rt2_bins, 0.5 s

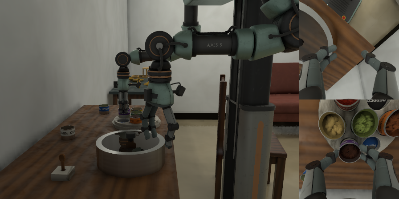R 354 -308 69, 0 0 -100, 3 100 0, 46, tips 0 -32 145, 12 31 146, -12 31 146. L 237 268 133, 0 -1 -100, -50 86 -1, 61, tips 0 40 145, 12 -39 146, -12 -38 146. Base. Camera 295 913 373, -5 -98 -21, -100 5 -1

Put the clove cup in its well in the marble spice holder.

0 128 127 119 128 128 116 193 128 128 128 128 128 128 128 128 128 128 128 128 128 128 128 130 128 128 128 128 128 128 128 128 128 128 128 128
